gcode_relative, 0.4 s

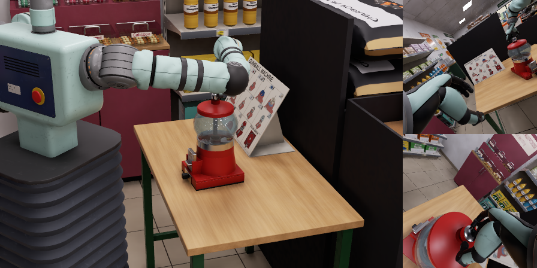R 520 -224 304, -9 -11 -99, 61 78 -14, 21, tips 14 16 90, 14 62 91, 6 36 59. L 404 335 372, 11 -34 -93, -88 41 -25, 44, tips 12 -11 105, 18 -67 105, 3 -68 105. Base. Camera -1063 -1230 1037, 75 51 -42, 56 -83 0

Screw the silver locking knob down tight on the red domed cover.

T1 G91 G1 X1.7 Y0.2 Z0.4 A-0.1 B0.0 C45.4 S20.6
T1 M100 (middle) 0.8 0.2 1.1
T2 G91 G1 X0.2 Y-0.3 Z0.0 A0.0 B0.0 C0.0 S43.8
